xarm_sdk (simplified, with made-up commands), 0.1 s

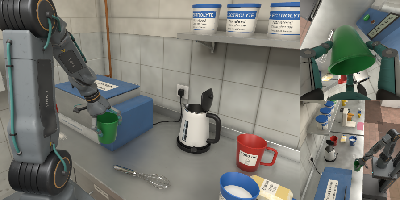R 404 150 208, 37 -1 -93, 90 22 36, 88, tips 0 -55 146, 44 25 146, -43 24 146. Camera -118 -526 659, 71 60 -37, 64 -77 0
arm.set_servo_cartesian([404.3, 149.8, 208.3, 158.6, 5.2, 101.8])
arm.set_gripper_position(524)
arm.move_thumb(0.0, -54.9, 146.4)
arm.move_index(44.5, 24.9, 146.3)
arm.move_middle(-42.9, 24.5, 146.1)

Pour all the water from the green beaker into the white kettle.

arm.set_servo_cartesian([469.2, 122.6, 234.4, 156.2, 2.4, 98.1])
arm.set_gripper_position(436)
arm.move_thumb(0.0, -43.0, 145.6)
arm.move_index(28.0, 15.7, 143.9)
arm.move_middle(-27.9, 16.2, 144.0)
